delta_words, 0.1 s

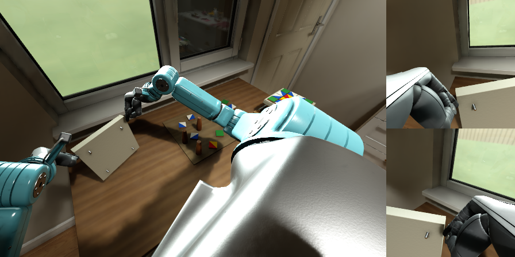R -241 390 418, -39 84 -37, -70 -1 71, 0, tips 21 44 80, 17 51 125, 6 43 74. L -351 392 247, 16 85 51, 95 1 -32, 0, tips 21 -44 80, 17 -51 125, 6 -43 74. Base. Head -57 47. Camera 1383, 0 73 69, 100 0 0

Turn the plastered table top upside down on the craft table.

R right 37 up 1 near 10 tipnear 1 ccw 2t500500500i501498499m499500500 L right 50 up 2 away 6 cw 2 tipright 1t501499500i501503499m500500500 B500500500
